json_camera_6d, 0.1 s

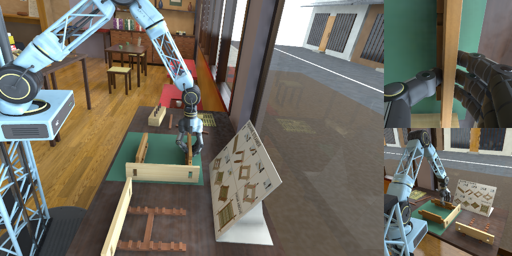R -10 104 1120, -2 89 45, 100 1 4, 9, tips 0 -18 175, 30 14 178, 0 14 178, -30 14 178. Camera 663, 9 -89 -45
{"arm": {"position": [-0.010, 0.104, 1.120], "rotation": [-0.032, -0.452, 0.891, 0.999, 0.007, 0.040], "gripper": 0.009, "thumb": [0.000, -0.018, 0.175], "index": [0.030, 0.014, 0.178], "middle": [0.000, 0.014, 0.178], "ring": [-0.030, 0.014, 0.178]}}

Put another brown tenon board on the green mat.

{"arm": {"position": [-0.010, 0.110, 1.114], "rotation": [-0.032, -0.450, 0.893, 0.999, -0.011, 0.031], "gripper": 0.000, "thumb": [0.000, 0.010, 0.161], "index": [0.030, -0.001, 0.172], "middle": [0.000, -0.001, 0.171], "ring": [-0.030, 0.000, 0.171]}}
